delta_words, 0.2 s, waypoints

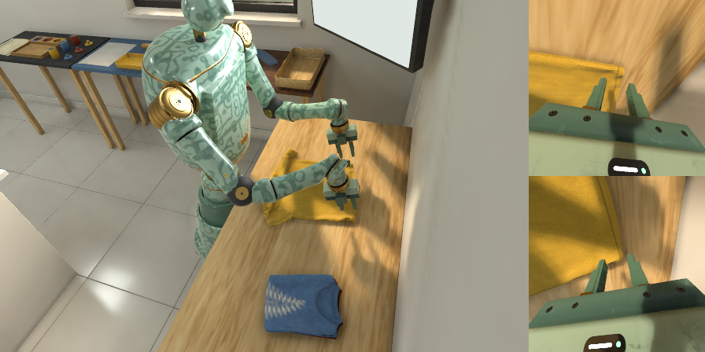R 213 945 766, 31 95 4, 93 -30 -20, 36. L 254 947 1039, 25 96 -14, 95 -27 -16, 36. Base. Camera 1015, -6 71 70, 100 9 0

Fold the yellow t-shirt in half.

R down 10 tipaway 0 L down 10 B500500500
